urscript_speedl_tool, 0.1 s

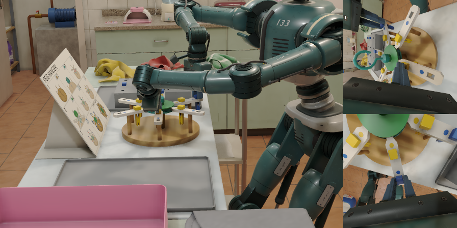R 75 583 1928, -1 100 -2, -50 1 87, 20. L -59 567 1766, 16 65 75, -12 76 -64, 0. Base. Camera 697, -1 32 95, 100 3 0

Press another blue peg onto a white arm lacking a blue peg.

speedl(in_tool([0.000, 0.000, 0.000, 0.00, 0.00, 0.00]), a=5) # right
rq_move(181) # right
speedl(in_tool([0.000, 0.000, 0.000, 0.00, 0.00, 0.00]), a=5) # left
rq_move(255) # left
set_base([0.000, 0.000, 0.00])
